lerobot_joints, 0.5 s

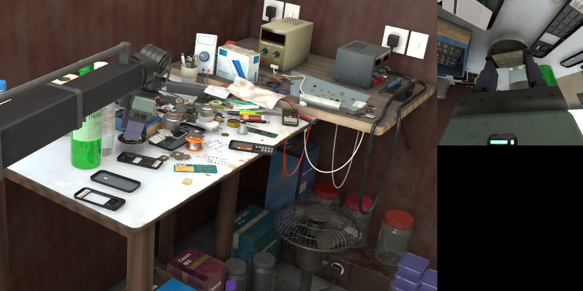R joints -10 211 222 13 -100 -128, 831 176 51, -21 18 -96, -66 -75 0, 53. Torso joints 506. Base. Camera -282 -785 709, 77 48 -42, 56 -82 9
{"j1.pos": -9.9, "j2.pos": 210.6, "j3.pos": 221.8, "j4.pos": 12.6, "j5.pos": -100.2, "j6.pos": -127.9, "grip.pos": 56, "t1.pos": 506.5, "forward.pos": 0.0, "left.pos": 0.0, "turn_left.pos": 0.0}

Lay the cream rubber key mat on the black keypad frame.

{"j1.pos": -9.9, "j2.pos": 210.6, "j3.pos": 221.8, "j4.pos": 12.6, "j5.pos": -100.2, "j6.pos": -127.9, "grip.pos": 48, "t1.pos": 506.5, "forward.pos": 0.0, "left.pos": -0.1, "turn_left.pos": 0.0}
